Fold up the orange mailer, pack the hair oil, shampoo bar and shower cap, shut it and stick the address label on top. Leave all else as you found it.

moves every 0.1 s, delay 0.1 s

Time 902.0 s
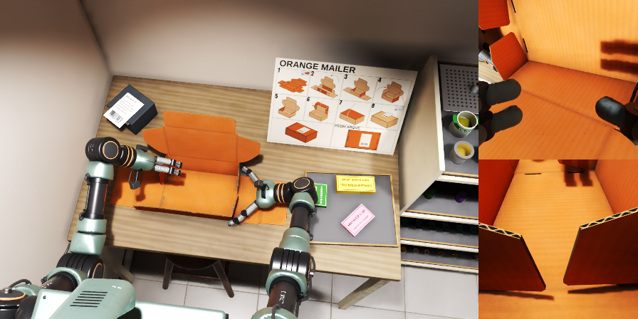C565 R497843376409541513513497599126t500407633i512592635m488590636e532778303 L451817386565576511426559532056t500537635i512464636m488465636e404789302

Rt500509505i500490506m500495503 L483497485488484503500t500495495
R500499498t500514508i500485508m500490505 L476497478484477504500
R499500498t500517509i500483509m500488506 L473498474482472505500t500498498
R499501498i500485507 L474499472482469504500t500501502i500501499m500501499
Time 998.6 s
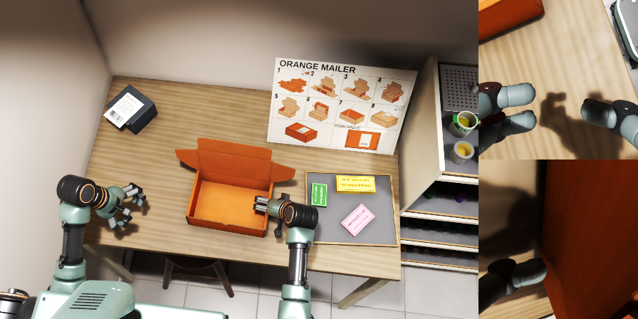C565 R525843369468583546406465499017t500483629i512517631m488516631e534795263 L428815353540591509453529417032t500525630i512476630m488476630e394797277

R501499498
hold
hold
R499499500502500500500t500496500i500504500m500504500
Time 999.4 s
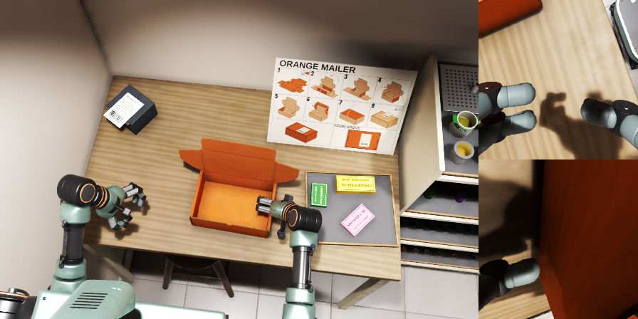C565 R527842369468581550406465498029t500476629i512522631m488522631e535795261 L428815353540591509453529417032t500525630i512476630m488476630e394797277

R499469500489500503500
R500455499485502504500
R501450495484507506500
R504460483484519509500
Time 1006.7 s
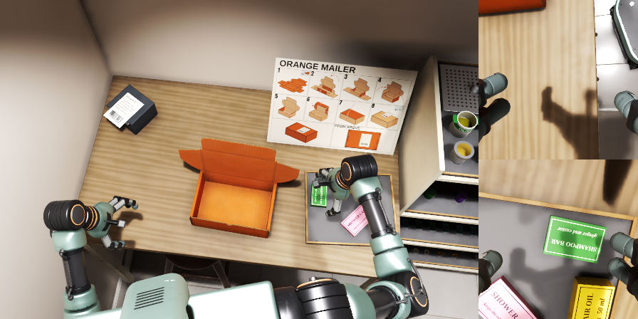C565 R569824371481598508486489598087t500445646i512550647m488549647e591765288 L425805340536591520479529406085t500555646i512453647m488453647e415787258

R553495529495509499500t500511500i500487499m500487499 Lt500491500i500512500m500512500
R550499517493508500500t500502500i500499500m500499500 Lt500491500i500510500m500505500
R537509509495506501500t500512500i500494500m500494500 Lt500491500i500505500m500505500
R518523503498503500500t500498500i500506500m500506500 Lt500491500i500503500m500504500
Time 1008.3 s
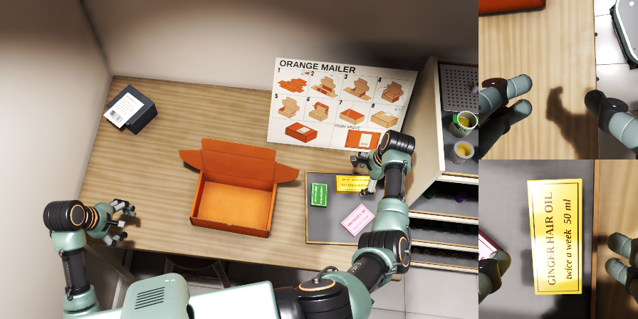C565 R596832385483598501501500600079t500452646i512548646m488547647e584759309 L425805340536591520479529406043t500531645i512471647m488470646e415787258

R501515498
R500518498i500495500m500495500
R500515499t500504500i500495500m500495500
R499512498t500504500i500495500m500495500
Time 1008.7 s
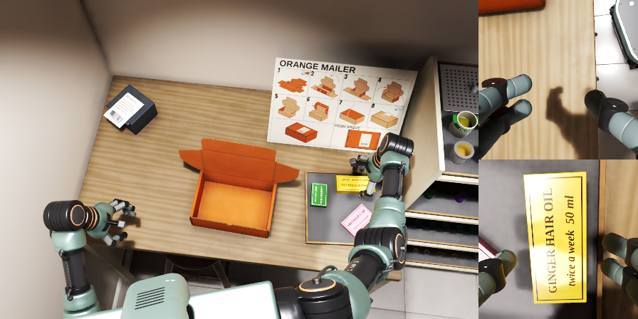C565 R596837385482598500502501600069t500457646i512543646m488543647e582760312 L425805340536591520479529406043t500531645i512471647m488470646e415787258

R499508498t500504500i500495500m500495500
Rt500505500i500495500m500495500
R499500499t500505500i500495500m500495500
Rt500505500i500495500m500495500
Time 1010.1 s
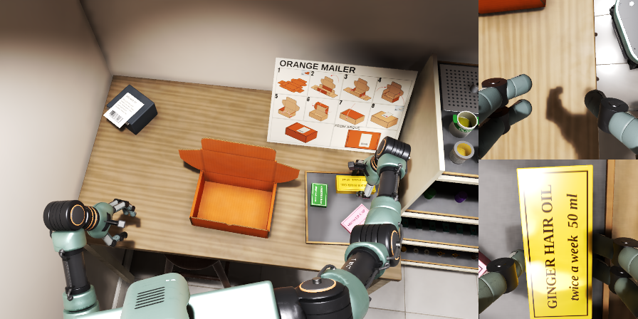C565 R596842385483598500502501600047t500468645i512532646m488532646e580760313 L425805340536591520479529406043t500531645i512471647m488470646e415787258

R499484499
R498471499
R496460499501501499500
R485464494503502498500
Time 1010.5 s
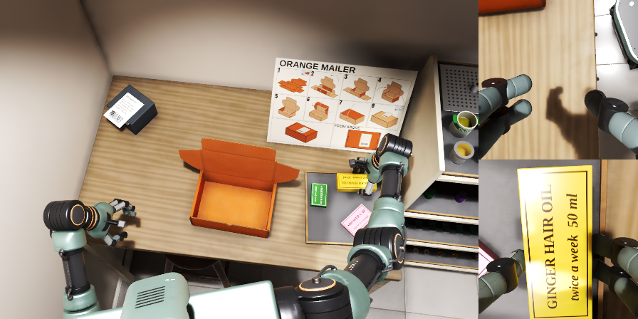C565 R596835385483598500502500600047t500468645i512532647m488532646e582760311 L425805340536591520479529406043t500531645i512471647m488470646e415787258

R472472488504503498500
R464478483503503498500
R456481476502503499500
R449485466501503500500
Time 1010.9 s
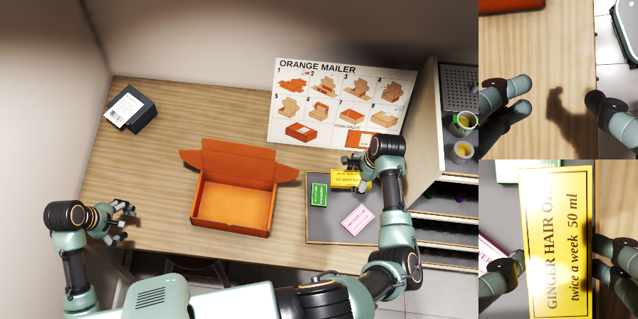C565 R587823381486599505506496600047t500468645i512532647m488532646e590761298 L425805340536591520479529406043t500531645i512471647m488470646e415787258

R447488458500502502500
R449488454499502503500
R452489452497502503500
R454490453496501504500
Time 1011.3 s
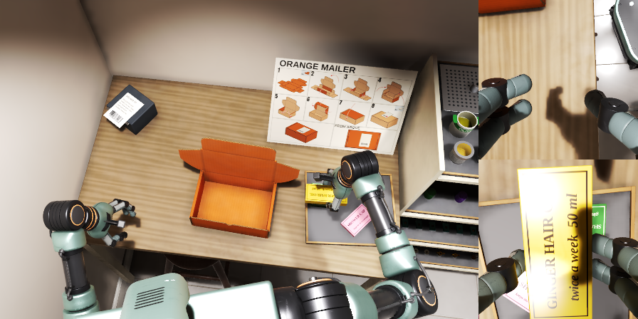C565 R565818365486599506509495599047t500468645i512532647m488532646e595761284 L425805340536591520479529406043t500531645i512471647m488470646e415787258

R456496474498502503500
R457503499501503501500
R453506515502503500500
R448503519501503500500
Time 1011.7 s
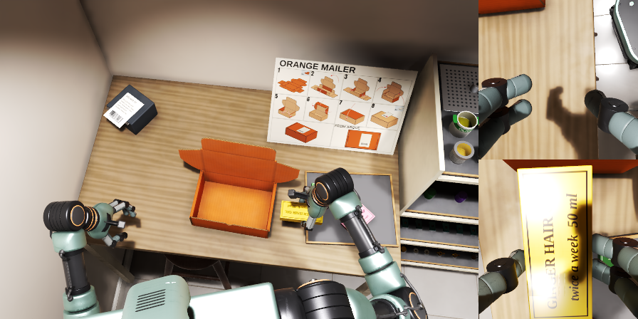C565 R547817353483598505513497599047t500468645i512532647m488532646e586770278 L425805340536591520479529407043t500531645i512471647m488470646e415787258

R442501518499503500500
R440502512497501500500
R441512508496500501500
R457532508
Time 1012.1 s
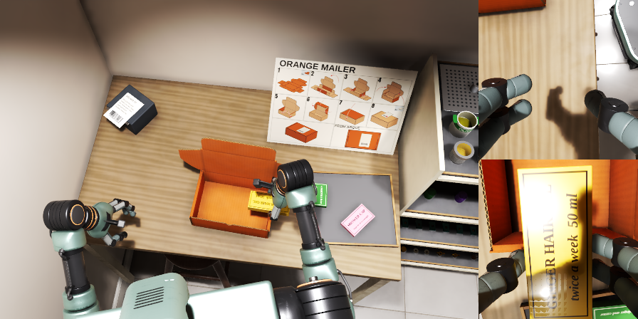C565 R523819361483598504516499599047t500468645i512532647m488532646e550785284 L424805340536591520479529406043t500531645i512471647m488470646e415787258

R474548509500500500500
R489548505
R497537501
R501522498
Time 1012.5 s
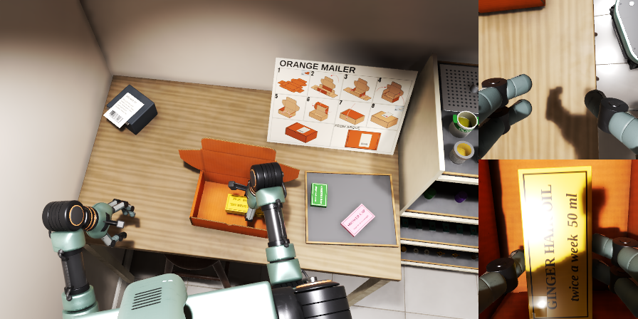C565 R509836364483599501516501599046t500468645i512532647m488532646e534786285 L424805340536591520479529406043t500531645i512471647m488470646e415787258

R501510498
R501503499
L500499499
hold
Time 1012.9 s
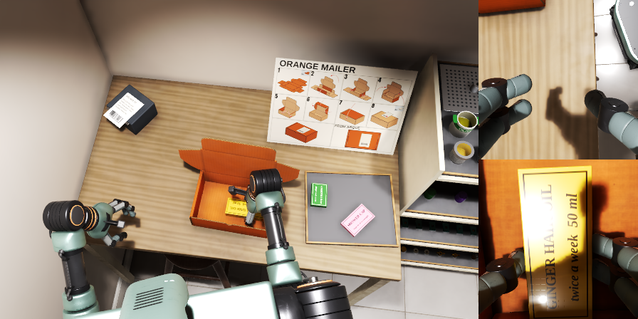C565 R509842364483598502516501599046t500468645i512532647m488532646e534786284 L424805340536591520479529406043t500531645i512471647m488470646e415787258

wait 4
R501499499
hold
hold
R500500499t500514497i500488497m500489498
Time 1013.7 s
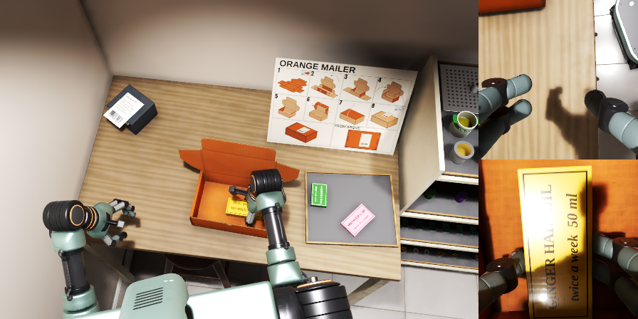C565 R510842364483598502516501599046t500468645i512532647m488532646e534786284 L424805340536591520479529406043t500531645i512471647m488470646e415787258

R500501499t500506499i500495499m500495499
Rt500499500i500501500m500501500
R500500499t500499500i500502500m500502500
Rt500498500i500503500m500503500
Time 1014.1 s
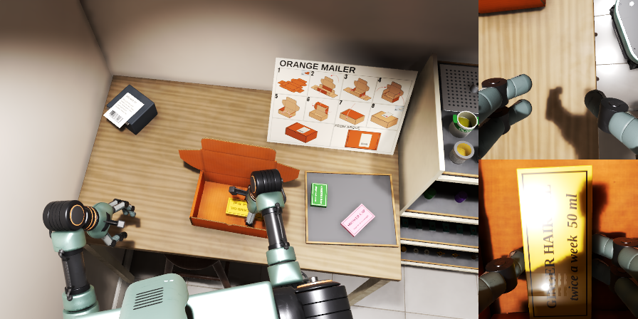C565 R510843364483598502516501599048t500467646i512533647m488532646e534786284 L424805340536591520479529406043t500531645i512471647m488470646e415787258

R501496499t500497500i500504500m500504500
R503478498t500492500i500507500m500507500
R506458497
R514444492
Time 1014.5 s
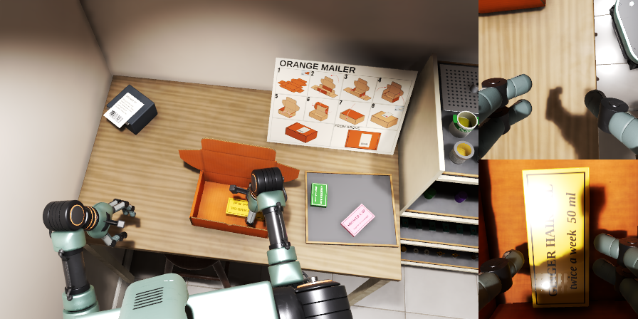C565 R510837363483598502516500599060t500461646i512538647m488538646e535786284 L424805340536591520479529406043t500531645i512471647m488470646e415787258

R521444487
R516465490
R506487496
hold
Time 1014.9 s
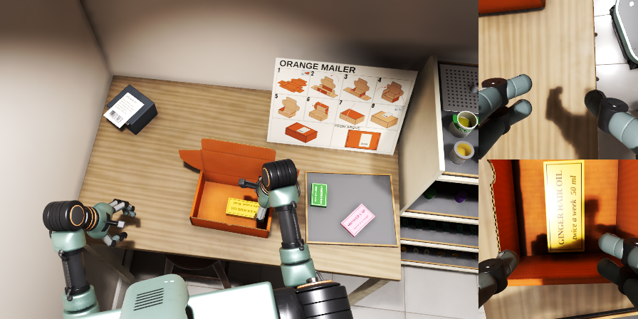C565 R517819360483598503516500599065t500458645i512541647m488540646e542786284 L425805340536591520479529407043t500531645i512471647m488470646e415787258

hold
hold
hold
R520505492501501499500t500492500i500508500m500509500
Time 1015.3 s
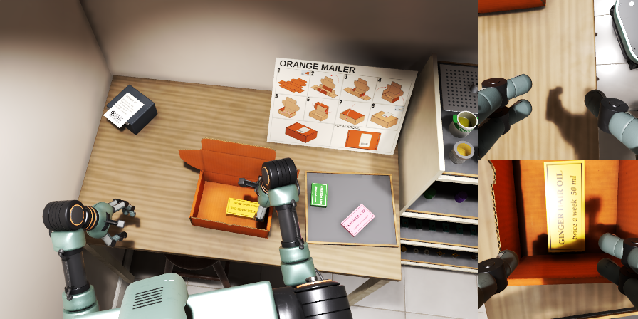C565 R516819360483598502516501599065t500458645i512541647m488540646e542786285 L424805340536591520479529406043t500531645i512471647m488470646e415787258

R539511486501502499500t500483500i500517500m500517500
R553512481t500483500i500517500m500517500
R558507479501500500500
R559498484500498500500
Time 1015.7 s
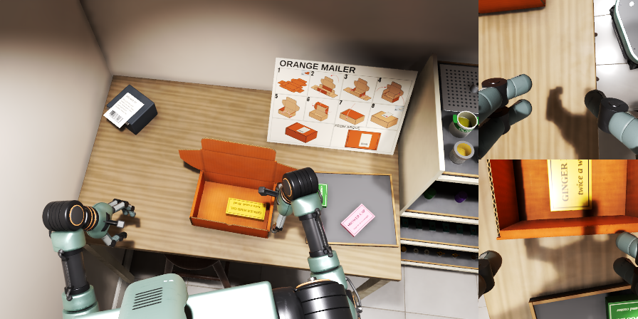C565 R534823354484599503518499598098t500442646i512557647m488557647e560784279 L424805340536591520479529407043t500531645i512471647m488470646e415787258

R554489491500496500500
R546488513
R537493541502498499500
R529501557502498499500
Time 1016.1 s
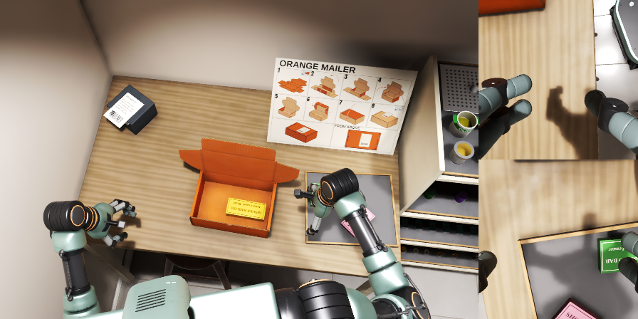C565 R556820356484599504514499599102t500439646i512559647m488559647e591767278 L425805340536591520479529407043t500531645i512471647m488470646e415786258

R526509557499497499500
R519520541497497499500
R509531517
R502530501500499499500
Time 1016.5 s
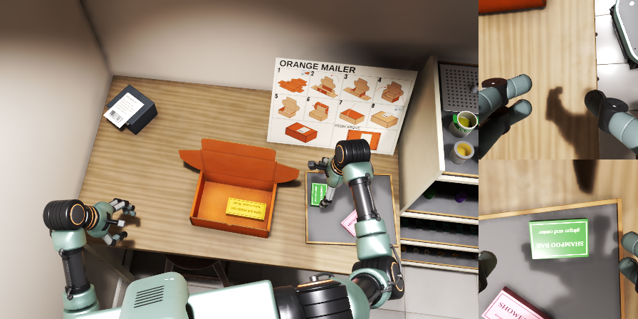C565 R565826377484599501511501599102t500439646i512559647m488559647e582769296 L425805341536591520479529406043t500531645i512471647m488470646e415786258

R499515496
hold
R499499499
hold
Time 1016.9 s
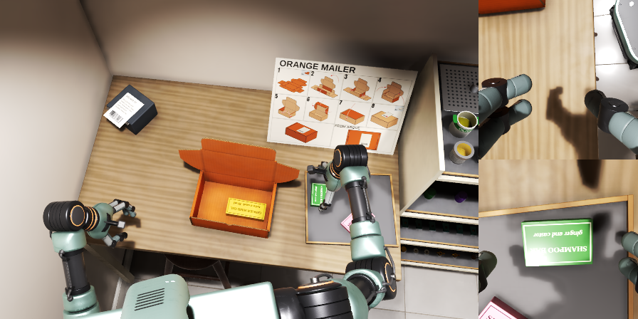C565 R566832376485599501510500599102t500439646i512559647m488559647e578771296 L425805340536591520479529407043t500531645i512471647m488470646e415787258

hold
hold
R499498499
hold
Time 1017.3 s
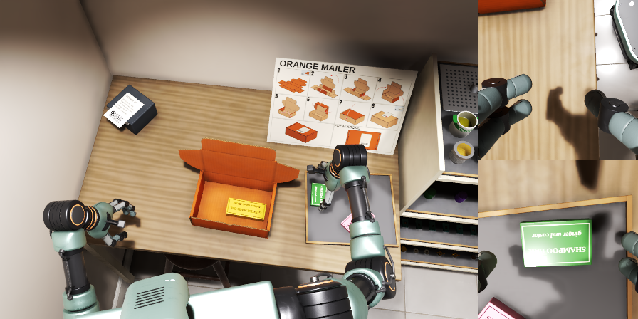C565 R566832377485599501510500599102t500439646i512559647m488559647e578771296 L425805340536591520479529406043t500531645i512471647m488470646e415787258

hold
R499499499
hold
R499501499t500505500i500496500m500496500
R500509498t500506500i500495500m500495500
R500517497i500495500m500495500
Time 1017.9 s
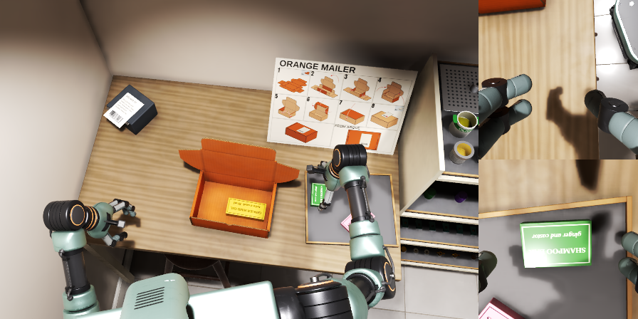C565 R565833377485599501510500599101t500440646i512558647m488558647e577772296 L425805340536591520479529406043t500531645i512471647m488470646e415787258

R500520497i500495500m500495500
R499517498i500495500m500495500
R499513499t500502500i500495500m500495500
R500509499t500503500i500495500m500495500
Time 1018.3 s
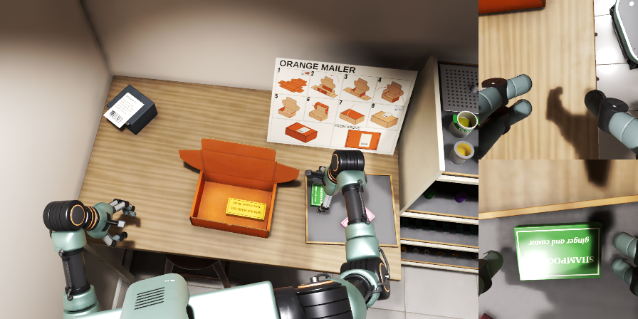C565 R565841376485599501510500600090t500445646i512552647m488552646e575773296 L425805340536591520479529406043t500531645i512471647m488470646e415787258

R500504499t500504500i500495500m500495500
Rt500504500i500495500m500495500
Rt500504500i500495500m500494500
Rt500504500i500495500
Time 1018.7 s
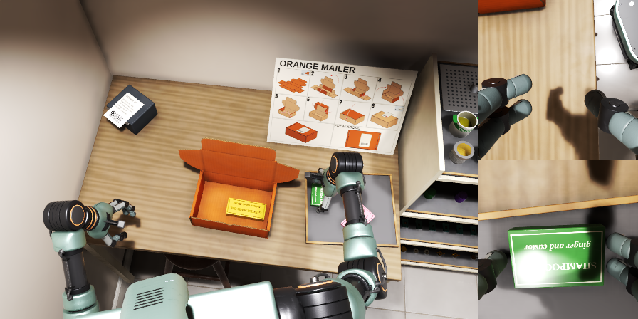C565 R565843376485599502510500600081t500449646i512546647m488548646e574774297 L425805340536591520479529406043t500531645i512471647m488470646e415786258

Rt500504500i500495500m500494500
Rt500503500i500495500m500494501
Rt500499500i500499500
Ri500501500m500494501
Rm500495500
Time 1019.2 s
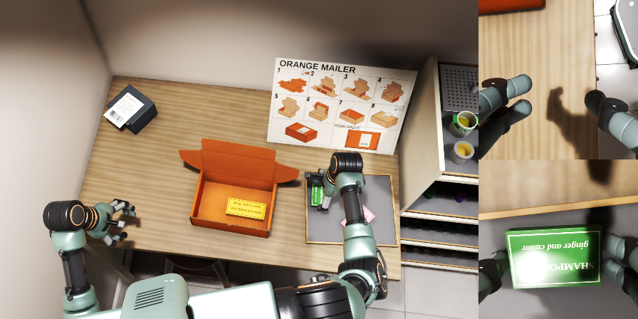C565 R565843376485599502510500600075t500451646i512543647m488543647e574774296 L425805340536591520479529406043t500531645i512471647m488470646e415787258

hold
Rm500495500
Rm500495500
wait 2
Rt500503500i500498500m500498500
Rt500508500i500495500m500495500
R500494498t500511500i500492500m500492500
R500485498t500511499i500492499m500491499
R499471500t500511499i500491499m500490499
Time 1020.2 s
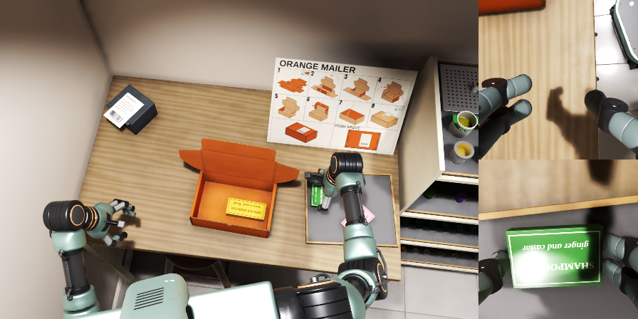C565 R565842376485599502510500600071t500453646i512542647m488542647e574774296 L425805340536591520479529406043t500531645i512471647m488470646e415787258

R498461498501500500500
R492458484503502500500
R484459468504504500500
R477467453501503500500
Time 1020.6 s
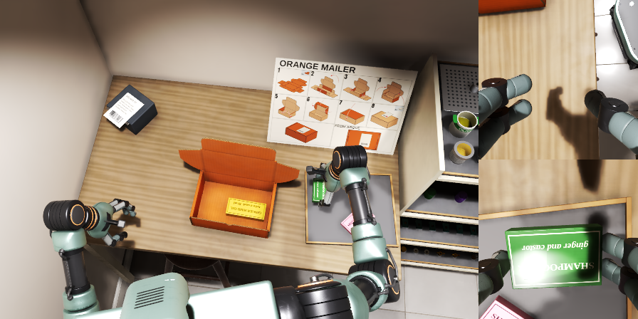C565 R564828374485599504511498599070t500454645i512541647m488541646e581771292 L425805340536591520479529406043t500531645i512471647m488470646e415787258

R472476447498501501500
R466488459498501501500
R462497478
R457503498500502501500
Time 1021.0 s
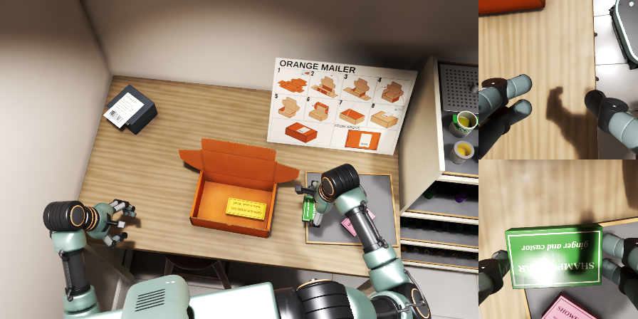C565 R553818355486599505514497599070t500454645i512541647m488541646e590767279 L425805340536591520479529407043t500531645i512471647m488470646e415786258

R453504513501502500500
R447503517500502500500
R441499514499501500500
R441505511498500500500
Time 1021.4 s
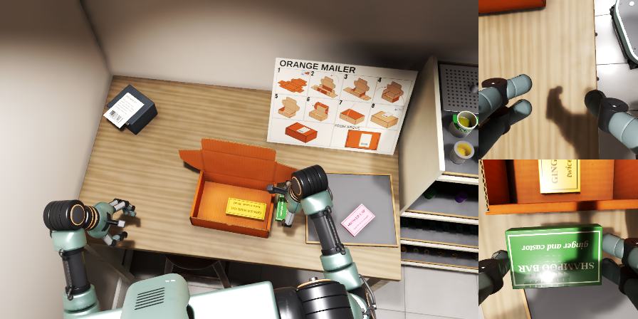C565 R533820358485599506517497599070t500454645i512541647m488541646e563782281 L425805340536591520479529406043t500531645i512471647m488470646e415787258

R448522511498500500500
R464535509498499500500
R482537504
R495530500
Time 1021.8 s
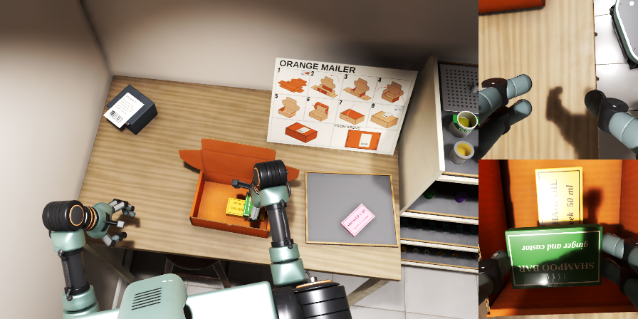C565 R511828363485599502516501599070t500454645i512541647m488541646e534786285 L424805340536591520479529406043t500531645i512471647m488470646e415787258

R501519499
R501509499
hold
hold
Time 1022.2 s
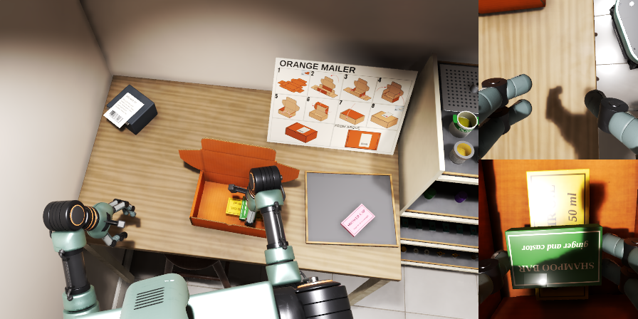C565 R510838363485599502516501599070t500454645i512541647m488541646e533786284 L425805340536591520479529406043t500531645i512471647m488470646e415787258

hold
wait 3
R501499499
hold
R501499499
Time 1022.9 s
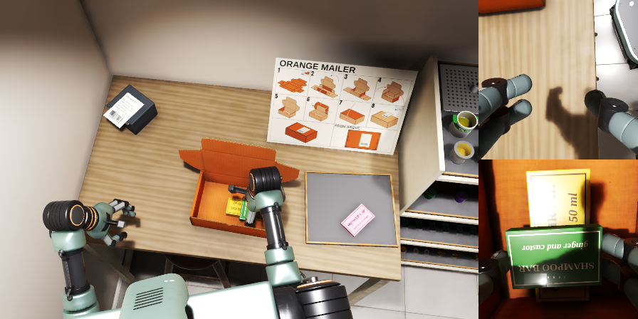C565 R510838363485599502516500599070t500454645i512541647m488541646e533786284 L424805340536591520479529406043t500531645i512471647m488470646e415787258

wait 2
R500500500t500509500i500494500m500493500
R501501501t500503500i500498500m500497500
Rt500499500i500501500m500501500
Rt500498500i500502500m500502500
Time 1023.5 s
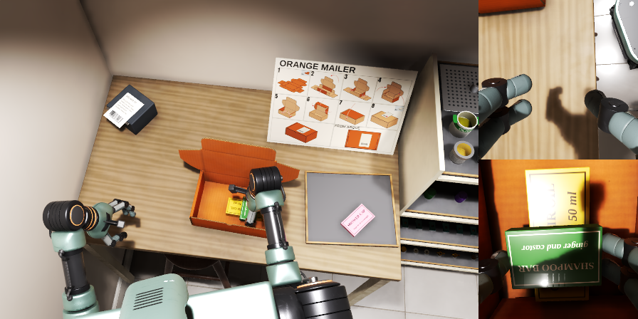C565 R510838363485599502516500599071t500453646i512541647m488541646e533786284 L424805340536591520479529407043t500531645i512471647m488470646e415786258

R500500500t500498500i500504500m500504500
R500496500t500497500i500505500m500505500
R502479498t500495500i500507500m500507500
R508462495t500496500
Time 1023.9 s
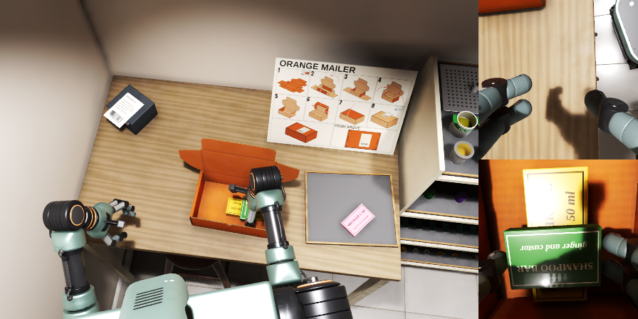C565 R510838364485599502516500599077t500450645i512545647m488545647e533786284 L424805340536591520479529406043t500531645i512471647m488470646e415787258

R525458490501497500500t500501500
R543463485502493499500t500502500
R556479478502486498500
R561495473500479497500
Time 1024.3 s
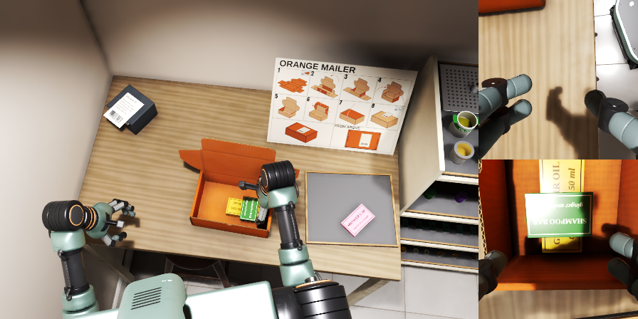C565 R520822360486599504512498599084t500448645i512550647m488550647e545786283 L424805340536591520479529407043t500531645i512471647m488470646e415787258

R565500476499472497500
R568499484499469497500
R567501496499470497500
R568505506500473498500
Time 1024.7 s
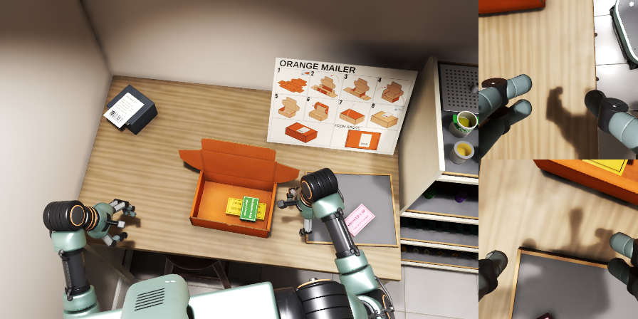C565 R548821351490599499474498596084t500449645i512550647m488550647e581774278 L425805340536591520479529407043t500531645i512471647m488470646e415787258

R569505512501476498500
R569504513502480498500
R568504510502485497500
R562507506502489496500
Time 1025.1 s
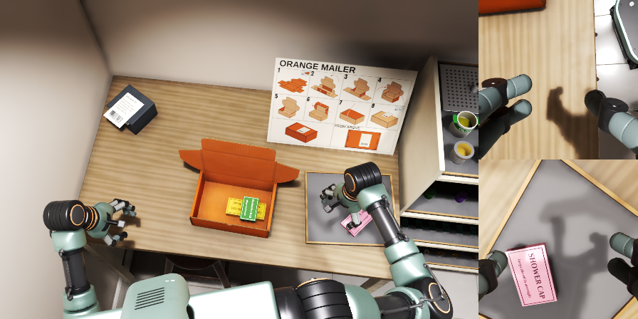C565 R578823356493600497441499581084t500449645i512550647m488550647e601755281 L425805340536591520479529406043t500531645i512471647m488470646e415786258

R540519503501493497500
R515529500
R500521499
hold
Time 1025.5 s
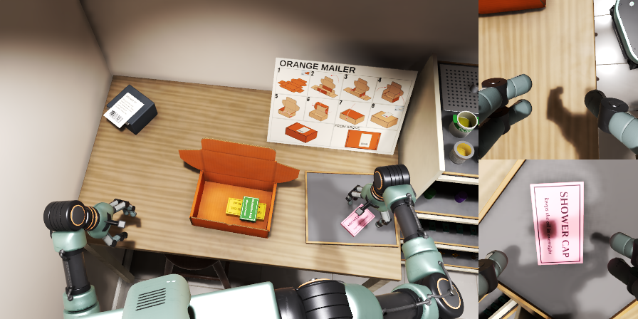C565 R596831358496600497433500574084t500449645i512550647m488550647e602754282 L425805340536591520479529407043t500531645i512471647m488470646e415787258

hold
hold
hold
hold
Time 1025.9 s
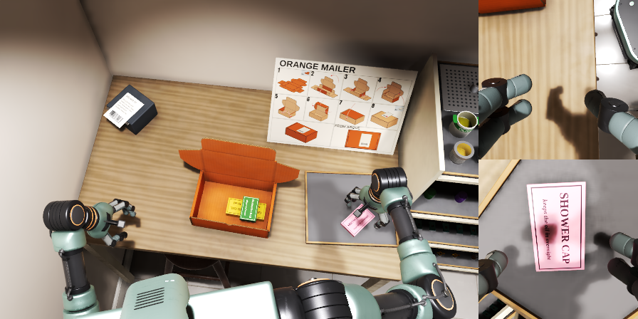C565 R596833358497600497433500574084t500449645i512550647m488550647e601755282 L425805340536591520479529406043t500531645i512471647m488470646e415787258

hold
R498498499
hold
hold
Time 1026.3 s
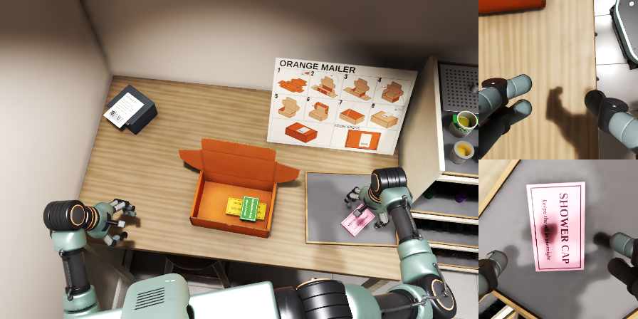C565 R596833358497600497433500574084t500449645i512550647m488550647e601755282 L425805340536591520479529406043t500531645i512471647m488470646e415787258

hold
R499509499t500505500i500495500m500495500
R498518498
R498521498500501500500i500495500m500495500
R499518499t500502500i500495500m500495500
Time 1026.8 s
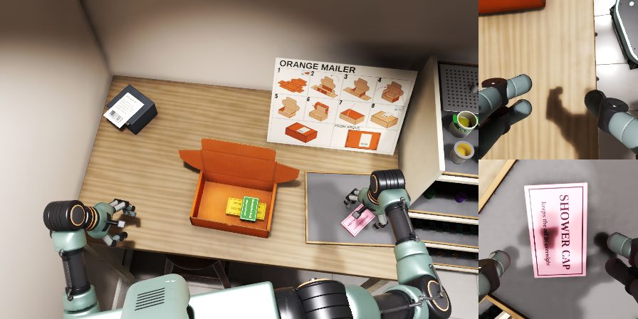C565 R595837358497600497433500574077t500452645i512547647m488546646e598759282 L425805340536591520479529406043t500531645i512471647m488470646e415787258

R499513499t500502500i500495500m500495500
R499509499t500502500i500495500m500495500
Rt500503500i500495500m500495500
R500501498t500505500i500495500m500495500
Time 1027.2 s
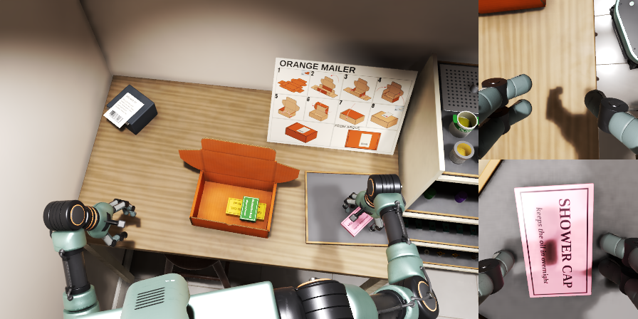C565 R595843358497600498433500574069t500455645i512541647m488541646e594763283 L425805340536591520479529406043t500531645i512471647m488470646e415786258

Rt500505500i500495500m500495500
Rt500505500i500495500
Rt500505500i500495500
Rt500505500i500495500m500495501
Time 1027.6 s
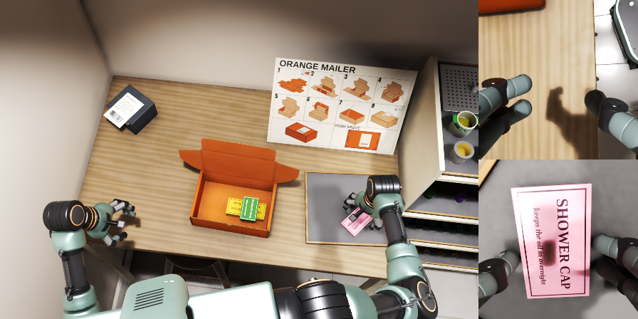C565 R595843358497600498433499574061t500459645i512535647m488539646e594763283 L425805340536591520479529406043t500531645i512471647m488470646e415786258

Rt500505500i500495500
Rt500501500i500499500m500500501
Rt500503499i500497499m500497499
Rt500507499i500494499m500494500
Rt500510498i500492498m500492499
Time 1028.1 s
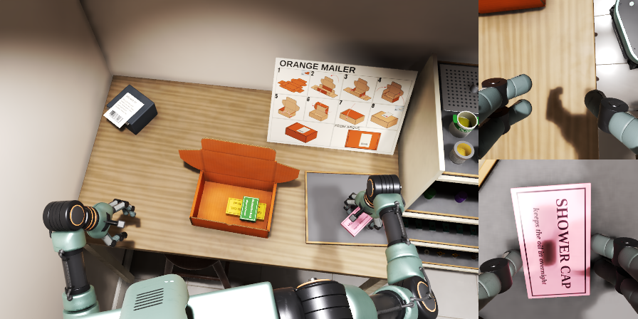C565 R595843358497600498433499574056t500462645i512533647m488538646e594763283 L425805340536591520479529406043t500531645i512471647m488470646e415787258

hold
Rt500510498i500489498m500493499
Rt500509499i500488498m500494500
hold
R500500498
R500494498
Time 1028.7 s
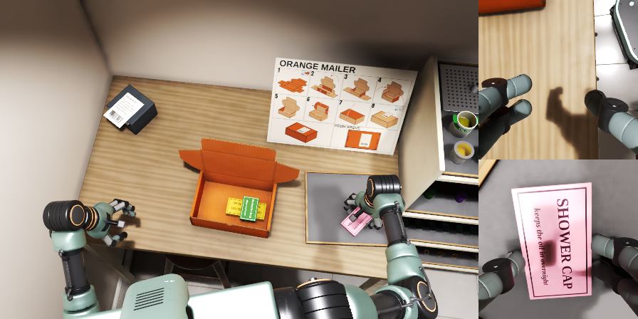C565 R595843358497600498433499574051t500465645i512533646m488534646e594763283 L425805340536591520479529406043t500531645i512471647m488470646e415786258

R499486498
R491474499500503500500
R479467499500506500500
R462466497499509500500
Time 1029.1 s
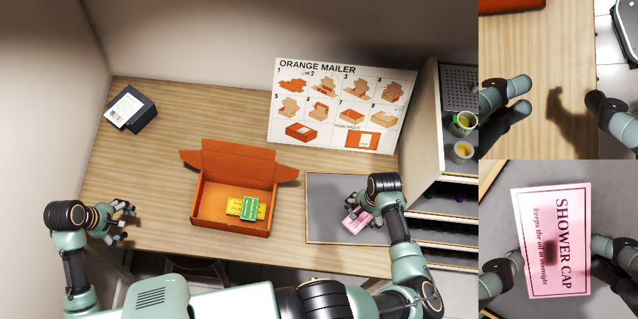C565 R594838358497600498435500576051t500464645i512532646m488533646e597760282 L425805340536591520479529406043t500531645i512471647m488470646e415787258

R447469494498511501500
R440474489497512500500
R439478486498514499500
R437479485499517499500
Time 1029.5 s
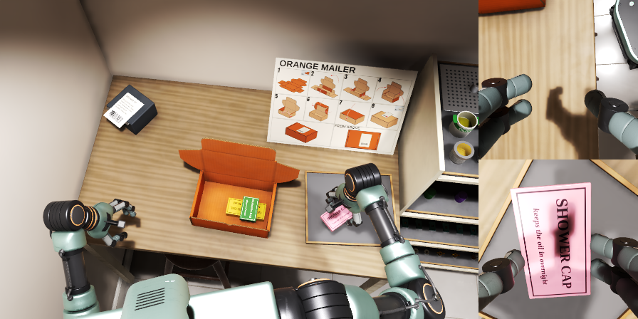C565 R574825355497600496447502585051t500464645i512532646m488533646e596762281 L425805340536591520479529406043t500531645i512471647m488470646e415787258

R438481488501521500500
R438487497503526500500
R437494507504530501500
R439499516503528501500
